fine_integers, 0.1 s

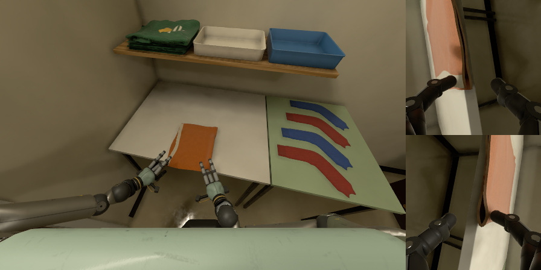R 398 -25 757, 84 29 -45, 43 15 89, 44, tips 0 -31 145, 23 101 131, 0 30 147, -23 103 129. L 446 206 751, 67 -58 -47, -35 31 -88, 44, tips 0 32 145, 23 -102 129, 0 -30 146, -23 -102 129. Base. Head 0 53. Camera 127 1 1467, 61 0 -80, 0 -100 0
39843,-2480,75651,13084,18396,11244,4355,0,-3143,14488,2303,10095,13071,0,2982,14680,-2303,10266,12898,44557,20632,75083,-9778,21636,-13023,4373,0,3178,14500,2303,-10244,12927,0,-2966,14635,-2303,-10247,12923,0,0,0,-5,9182

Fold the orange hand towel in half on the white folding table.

40224,-2515,75483,13088,18398,11244,4378,0,-3128,14481,2303,10324,12847,0,2948,14672,-2303,10250,12951,45040,20293,75100,-9751,21538,-13150,4383,0,3137,14494,2303,-10290,12950,0,-2977,14628,-2303,-10287,12952,-9,4,-4,-31,9182
